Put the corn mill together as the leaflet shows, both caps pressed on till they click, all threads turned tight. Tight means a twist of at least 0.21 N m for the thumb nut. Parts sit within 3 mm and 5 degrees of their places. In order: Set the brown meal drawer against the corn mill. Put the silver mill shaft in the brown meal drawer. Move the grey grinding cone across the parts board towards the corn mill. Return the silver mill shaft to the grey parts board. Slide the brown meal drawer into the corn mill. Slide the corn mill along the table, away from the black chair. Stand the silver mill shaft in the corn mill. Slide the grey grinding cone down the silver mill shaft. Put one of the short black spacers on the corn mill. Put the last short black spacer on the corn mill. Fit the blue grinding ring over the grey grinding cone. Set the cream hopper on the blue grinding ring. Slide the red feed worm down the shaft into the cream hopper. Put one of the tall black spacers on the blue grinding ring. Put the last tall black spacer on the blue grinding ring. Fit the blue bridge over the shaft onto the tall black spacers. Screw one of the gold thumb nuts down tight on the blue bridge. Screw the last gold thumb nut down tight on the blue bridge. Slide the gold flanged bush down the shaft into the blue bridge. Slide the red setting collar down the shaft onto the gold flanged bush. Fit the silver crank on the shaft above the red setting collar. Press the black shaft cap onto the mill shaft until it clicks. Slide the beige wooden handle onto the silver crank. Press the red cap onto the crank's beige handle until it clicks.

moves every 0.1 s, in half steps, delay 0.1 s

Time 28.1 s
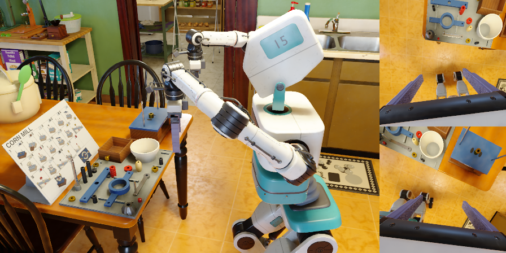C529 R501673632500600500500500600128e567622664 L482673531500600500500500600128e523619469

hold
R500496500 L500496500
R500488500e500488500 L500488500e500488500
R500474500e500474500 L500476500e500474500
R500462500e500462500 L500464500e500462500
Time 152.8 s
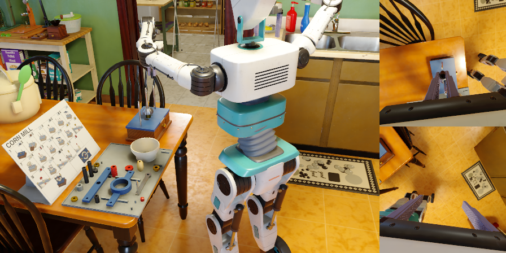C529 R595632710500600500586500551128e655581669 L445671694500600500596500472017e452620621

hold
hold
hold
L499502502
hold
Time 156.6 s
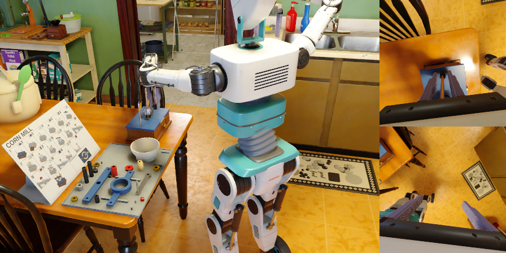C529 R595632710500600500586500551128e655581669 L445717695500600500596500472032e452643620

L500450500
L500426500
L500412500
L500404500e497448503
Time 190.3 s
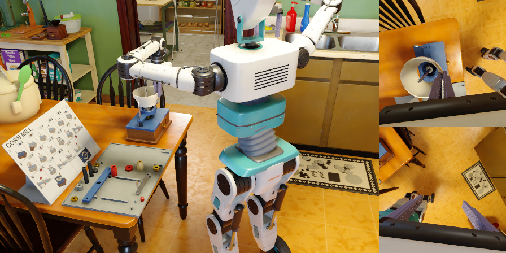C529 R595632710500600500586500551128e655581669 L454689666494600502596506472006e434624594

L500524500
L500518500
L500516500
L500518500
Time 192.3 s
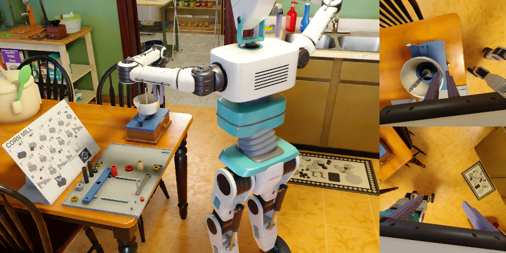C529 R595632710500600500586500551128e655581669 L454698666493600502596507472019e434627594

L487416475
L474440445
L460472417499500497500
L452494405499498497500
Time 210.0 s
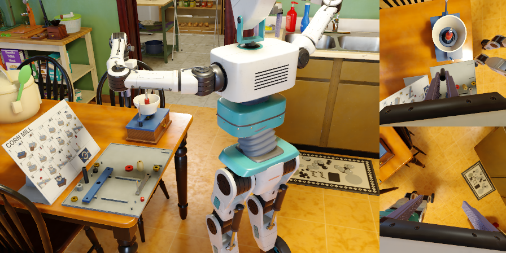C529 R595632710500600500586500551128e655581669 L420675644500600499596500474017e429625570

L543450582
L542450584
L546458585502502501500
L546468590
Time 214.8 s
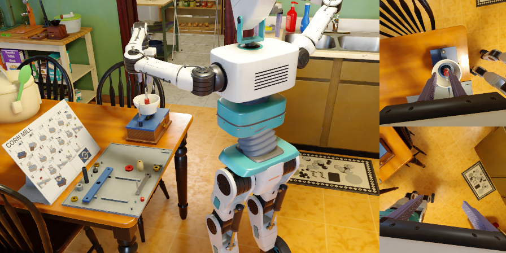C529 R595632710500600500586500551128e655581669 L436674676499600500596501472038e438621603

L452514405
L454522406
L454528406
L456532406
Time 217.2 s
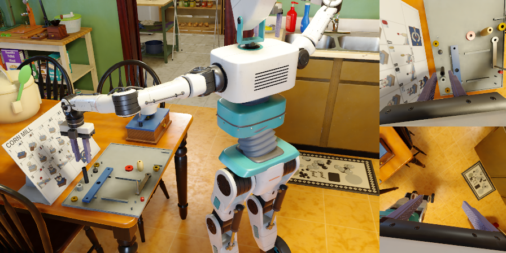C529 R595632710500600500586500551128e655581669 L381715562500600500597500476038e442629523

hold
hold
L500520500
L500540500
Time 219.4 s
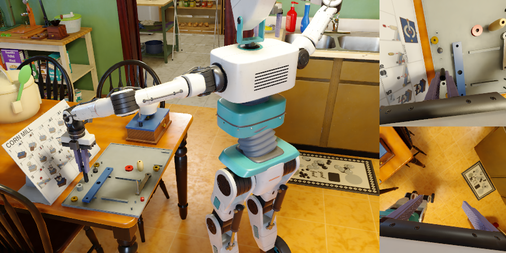C529 R595632710500600500586500551128e655581669 L381725562500600500597500476017e440630526

L529436548
L539440565
L544444574501502498500
L547446577
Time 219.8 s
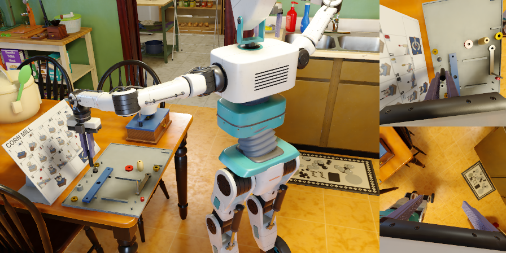C529 R595632710500600500586500551128e655581669 L388711573499600500597501476017e442628523

L547448577
L547448577
L546448579500502500500
L547446577
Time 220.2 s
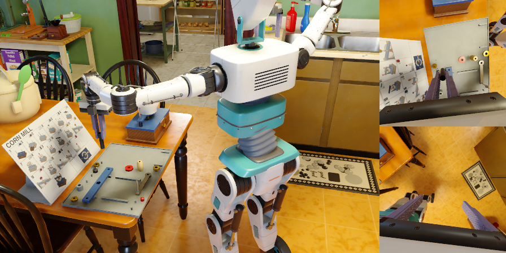C529 R595632710500600500586500551128e655581669 L398699590499600500597501475017e440629527

L547446577
L547448577e476498551
Re500496500 L547448577499502497500e477490558
L547446577
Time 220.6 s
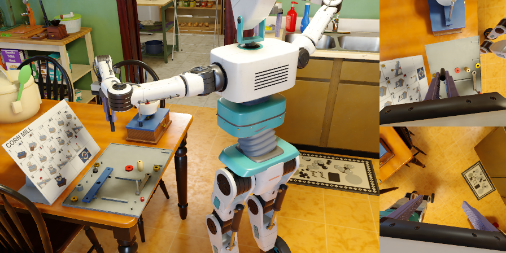C529 R595632710500600500586500551128e655581669 L408688607499600500597501474017e435630536

L546446579
L547448577
L547448577501502498500
L547446577
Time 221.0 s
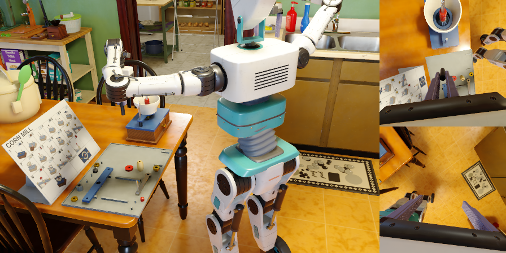C529 R595632710500600500586500551128e655581669 L418676624500600499596500474017e431627551

L545448576
L544450574e500470574
L540454568
L531462553502502501500
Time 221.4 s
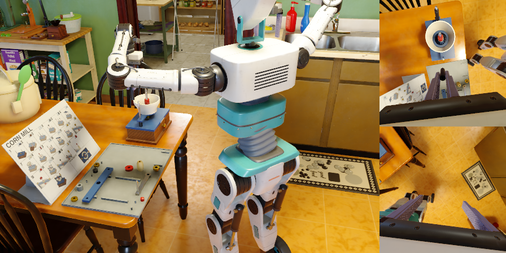C529 R595632710500600500586500551128e655581669 L428665641500600499596499473017e429622568

L522476536e506476535
L510488517e504480515
hold
hold
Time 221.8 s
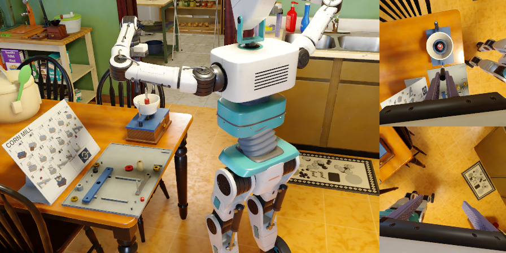C529 R595632710500600500586500551128e655581669 L432660647500600500596500472017e430617576

hold
hold
hold
L500522500
L500544500
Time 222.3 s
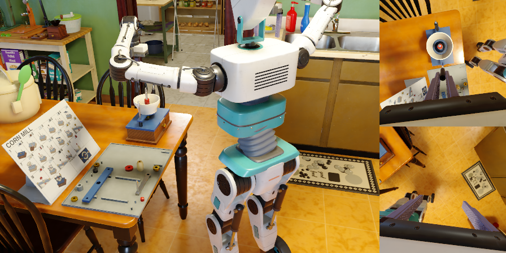C529 R595632710500600500586500551128e655581669 L432660647500600500596500472017e430617576

L500554500
L500548500
L501536498
L500528500
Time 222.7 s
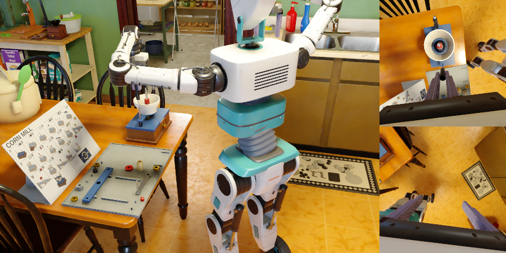C529 R595632710500600500586500551128e655581669 L432671647500600500596500472017e430621574

L500534500
L500548500
L500560500
L500568500e499516493
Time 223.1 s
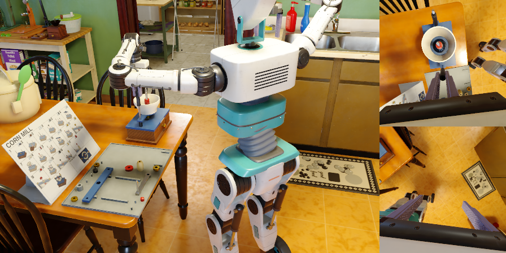C529 R595632710500600500586500551128e655581669 L432680647500600500596500472017e429625573

L500570500
L500564500500500500500
L500548500
L500530500
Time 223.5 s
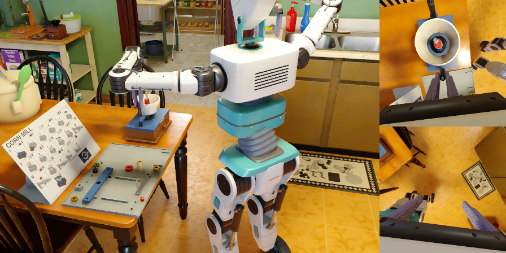C529 R595632710500600500586500551128e655581669 L432695647500600499596500472017e429629572

L500514500
hold
hold
L500500500500500500515
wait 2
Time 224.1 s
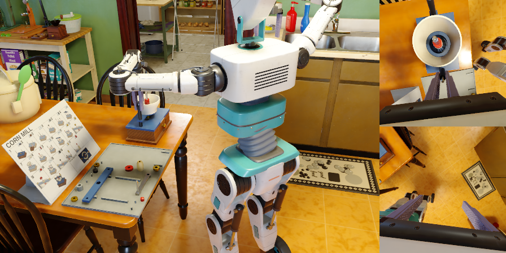C529 R595632710500600500586500551128e655581669 L432697647500600500596500472017e429630572

hold
hold
hold
L500476500
L501450498
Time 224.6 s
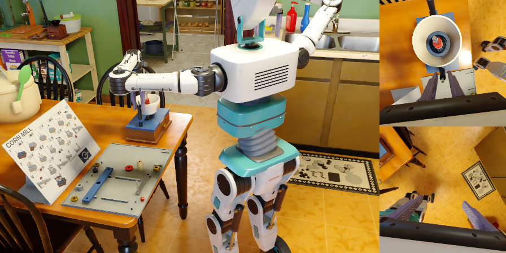C529 R595632710500600500586500551128e655581669 L432697647500600500596500472032e429630572

L499428493
L493422482500500500520
L480454452
L469498421
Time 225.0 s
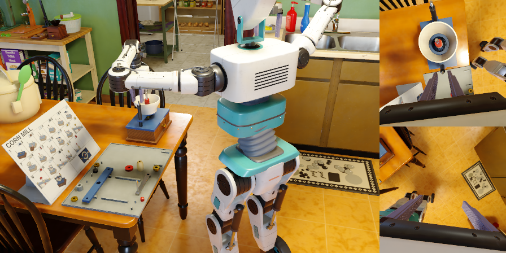C529 R595632710500600500586500551128e655581669 L431684645500600500596500472032e429626571

L462532407
L463546410498498499500
L465550410
L467550411
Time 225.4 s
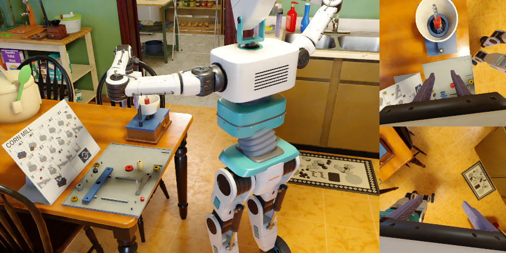C529 R595632710500600500586500551128e655581669 L424688627500600500596500473052e430629553

L465552410500498500500
L465552410
L464550412
L464550412
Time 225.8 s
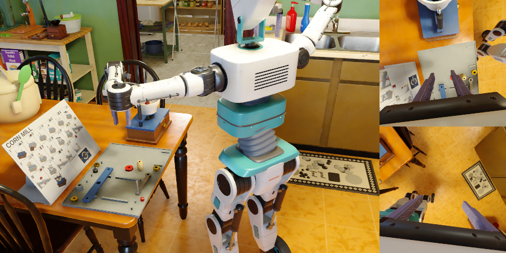C529 R595632710500600500586500551128e655581669 L416699607501600500596499474052e436630535

L465552410499498502500
Re500500500 L465550410e533500449
L465550410
L466550413
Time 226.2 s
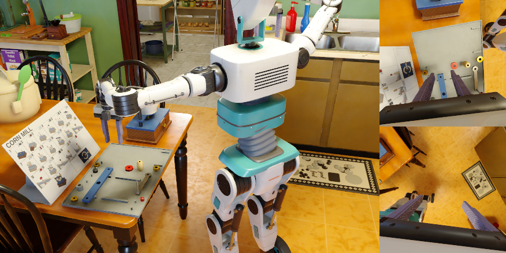C529 R595632710500600500586500551128e655581669 L409710588500600499597500474052e443629522

L465552410500498500500
L464550412
L467548416
L469544421
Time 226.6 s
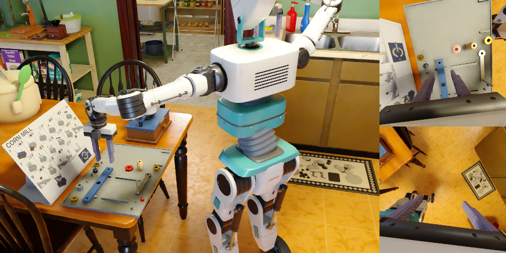C529 R595632710500600500586500551128e655581669 L402720571500600500597500475052e448628516

L474534439
L483522458499498502500
L492510479
hold
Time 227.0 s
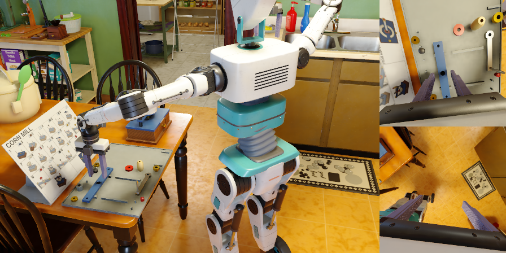C529 R595632710500600500586500551128e655581669 L396729555500600500597500476052e449628514

hold
hold
L502516501
L501532503
L499538502
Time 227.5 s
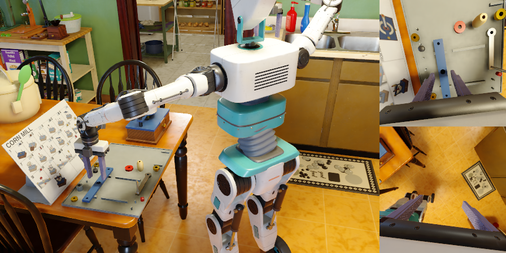C529 R595632710500600500586500551128e655581669 L396730554500600500597500476052e449628515

L500536500
L500528500
L500520500
L500510500
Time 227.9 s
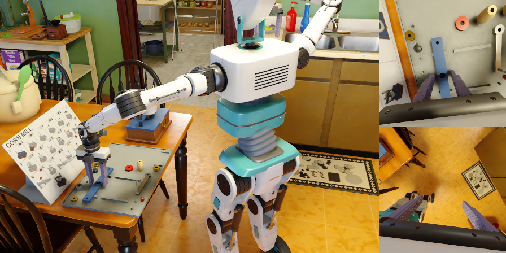C529 R595632710500600500586500551128e655581669 L396738554500600500597500476052e446629518

hold
hold
L500500500500500500460
L500500500500500500460
L500500500500500500460
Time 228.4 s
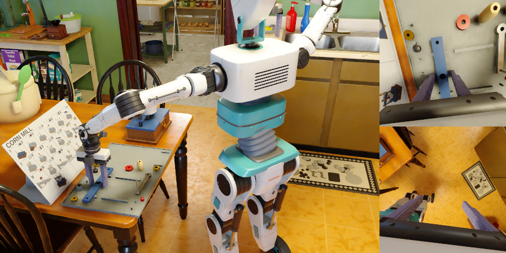C529 R595632710500600500586500551128e655581669 L396739554500600500597500476052e446629518

hold
L500500500500500500467
hold
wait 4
L499476502
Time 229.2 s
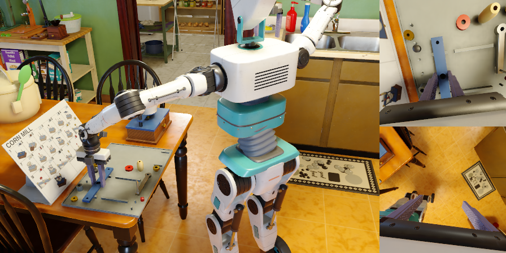C529 R595632710500600500586500551128e655581669 L396739554500600500597500476032e446629518

L501450507e517500477
L510432528
L521424553
L527424568
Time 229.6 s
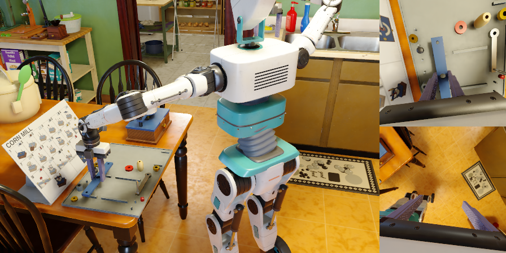C529 R595632710500600500586500551128e655581669 L397731557500600500597500476032e449628515

L527430577501502498500
L530434581
L529432583
L530432581
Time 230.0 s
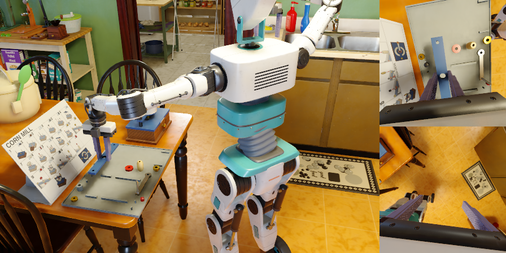C529 R595632710500600500586500551128e655581669 L403716573500600499597500475032e448628516

L532432582
L532432582
L530434581
L530434581500502500500
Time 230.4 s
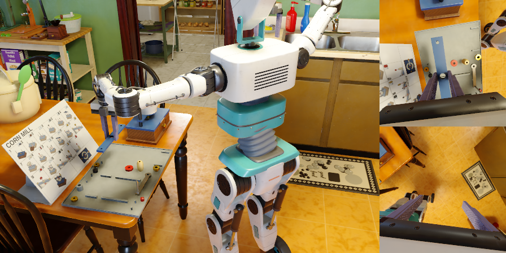C529 R595632710500600500586500551128e655581669 L408703588500600499597500475032e442629523

L530434581
L531434583
L531438583
Re499500502 L533446589502502501500e475486578
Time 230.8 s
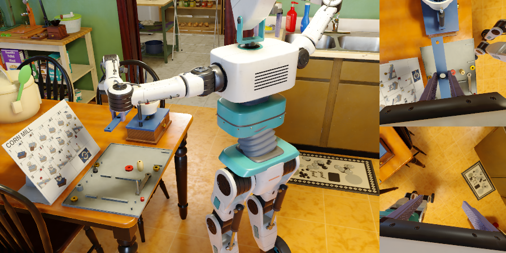C529 R595632710500600500586500551128e655581669 L415687608500600499597500475032e435629537

L536456592e478480584
L535462596
L536470597
L537476599501502498500
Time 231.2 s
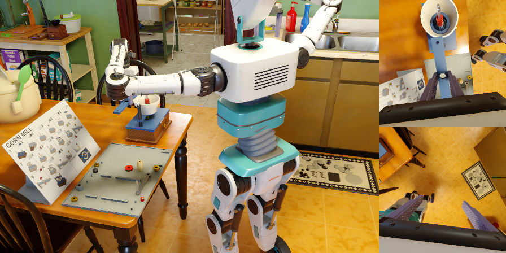C529 R595632710500600500586500551128e655581669 L423678628500600499597500474032e430626555

L539484600
L539492600
L537496599
L536498597
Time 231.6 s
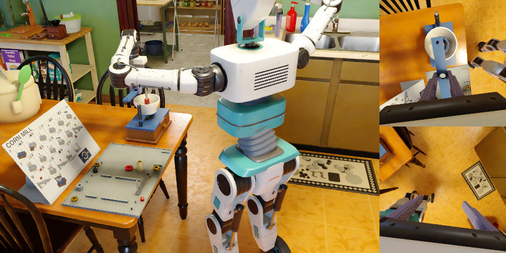C529 R595632710500600500586500551128e655581669 L431675650501600499596499473032e430624577

L533500589502502501500e526488586
L526502566
L516502544
L506502520
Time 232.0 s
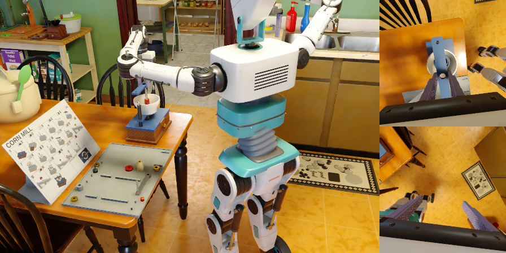C529 R595633711500600500586500551128e655581669 L438675669501600499596499473032e435622596

hold
hold
hold
hold
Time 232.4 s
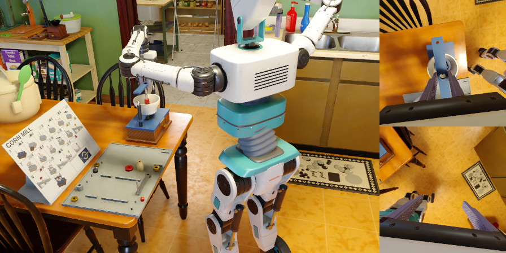C529 R595632710500600500586500551128e655581669 L438676671500600500596500473032e436623598

hold
L500520500
L500542500
L499546497
L500536500
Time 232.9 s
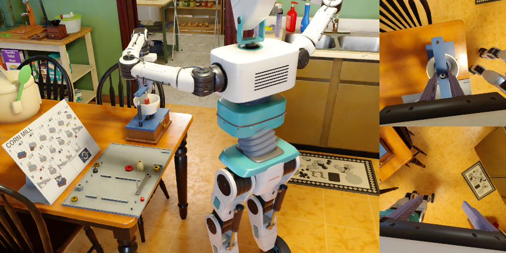C529 R595632710500600500586500551128e655581669 L439681671500600500596499472032e435625597

L501530498
L501526498
L500522500
L500520500
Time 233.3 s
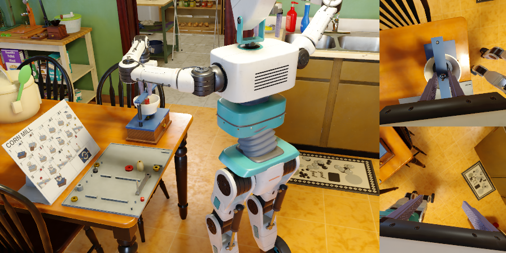C529 R595632710500600500586500551128e655581669 L438689671500600500596500472032e435629597

L500512500
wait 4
L501500498500500500514
hold
hold
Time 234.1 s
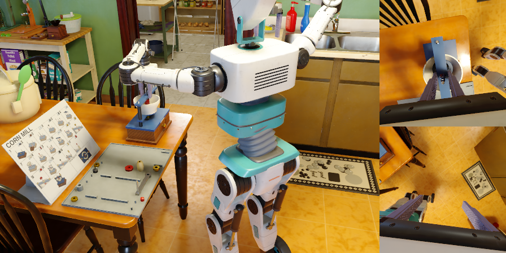C529 R595632710500600500586500551128e655581669 L438692671500600500596500472032e435630596

L500500500
hold
hold
hold
hold
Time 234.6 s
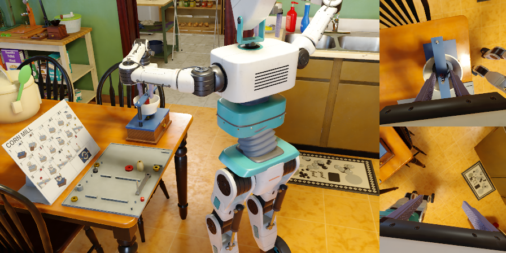C529 R595632710500600500586500551128e655581669 L438692671500600500596500472046e435630596

hold
L500476500
L500448500e501472498
L499422497e502460501
L492416488e501460494
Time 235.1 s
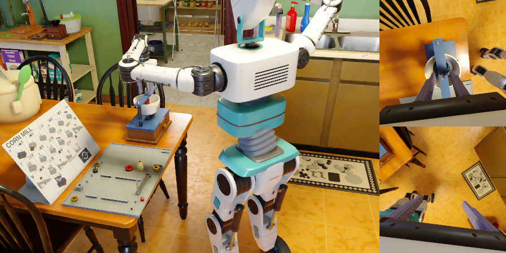C529 R595632710500600500586500551128e655581669 L438684671500600500596500472046e435627597

L472444459500498500500
L450482426500494500500
L439512410500492500500
L439526410500492500500
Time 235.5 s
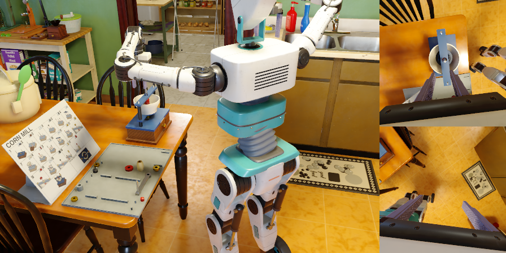C529 R595632710500600500586500551128e655581669 L431675660500600500597500475046e432623589

L442534413498494499500
L441540415498494499500
L444552419500494500500
L447562422500494500500
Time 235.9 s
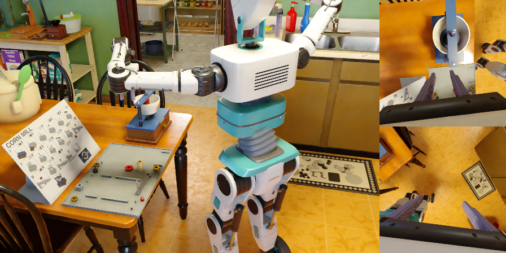C529 R595632710500600500586500551128e655581669 L418683641500600500598500480046e429627570

L451568426498494499500
L451570428497494501500
L451570428499494502500
L453570427500494500500
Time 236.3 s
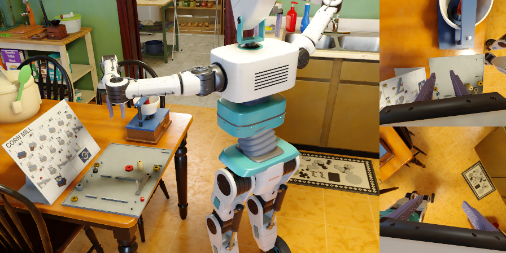C529 R595632710500600500586500551128e655581669 L407698625500600500599500484046e430631555

L452570429500494500500
L451570428500494500500
L451572428502494501500
L452570429501494503500
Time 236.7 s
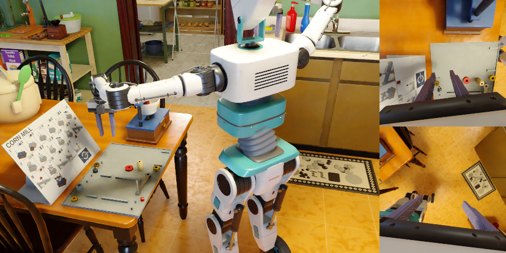C529 R595632710500600500586500551128e655581669 L397714609501600500599499489046e432633545

L453568432499496502500
L456562435500496500500
L465548450500496500500
L476532465
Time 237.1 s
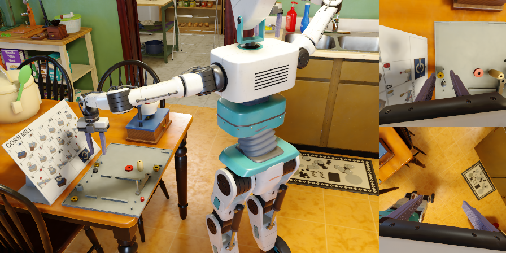C529 R595632710500600500586500551128e655581669 L387728594501600500600499492046e434635541

L489518484499498502500
hold
hold
hold
